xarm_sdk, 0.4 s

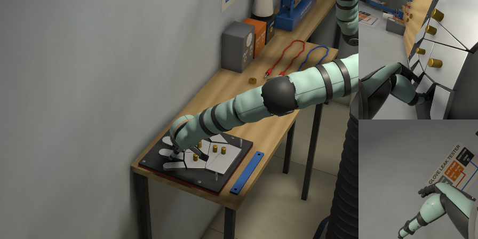R 480 -72 482, 59 79 17, 81 -59 -5, 81, tips 13 -10 103, 18 89 104, 3 89 105. L 597 398 29, 42 12 -90, -28 96 0, 16, tips 13 -18 105, 13 -57 105, 5 -37 56. Base. Camera -44 1471 1096, 40 -69 -60, -87 -49 -2
right.set_servo_cartesian([480.3, -72.2, 481.6, -15.8, -80.0, -110.4])
right.set_gripper_position(850)
right.move_thumb(12.6, -10.2, 103.3)
right.move_index(17.8, 89.0, 104.3)
right.move_middle(3.4, 89.5, 105.3)
left.set_servo_cartesian([596.6, 398.4, 29.2, -179.9, 25.8, -163.8])
left.set_gripper_position(169)
left.move_thumb(12.7, -18.2, 104.6)
left.move_index(12.9, -57.0, 105.4)
left.move_middle(5.4, -36.8, 56.0)
base.move(0.0, 0.0, 0.0)

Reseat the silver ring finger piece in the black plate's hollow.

right.set_servo_cartesian([480.2, -72.1, 481.7, -15.8, -80.0, -110.4])
left.set_servo_cartesian([596.6, 398.3, 71.0, -179.9, 25.9, -163.8])
left.set_gripper_position(8)
left.move_thumb(12.8, -25.1, 102.6)
left.move_index(13.5, -49.9, 104.5)
left.move_middle(5.4, -37.8, 55.0)
base.move(0.0, 0.1, 0.0)
